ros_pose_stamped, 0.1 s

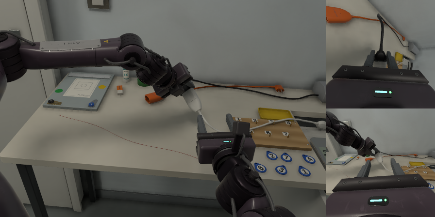R 568 147 182, 62 79 -1, 79 -61 5, 58. L 697 366 125, 79 11 -60, 57 -49 66, 34. Camera 132 -149 549, 56 62 -55, 76 -65 4
right_pose: {position: {x: 0.5679, y: 0.1465, z: 0.1825}, orientation: {x: -0.630, y: -0.328, z: -0.641, w: 0.292}}
right_gripper: {position: 0.0583}
left_pose: {position: {x: 0.6969, y: 0.3663, z: 0.1252}, orientation: {x: 0.759, y: 0.472, z: 0.411, w: 0.182}}
left_gripper: {position: 0.0339}

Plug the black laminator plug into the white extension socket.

right_pose: {position: {x: 0.5676, y: 0.1468, z: 0.1824}, orientation: {x: -0.630, y: -0.328, z: -0.641, w: 0.292}}
left_pose: {position: {x: 0.6908, y: 0.3730, z: 0.1072}, orientation: {x: 0.729, y: 0.567, z: 0.347, w: 0.162}}
left_gripper: {position: 0.0243}
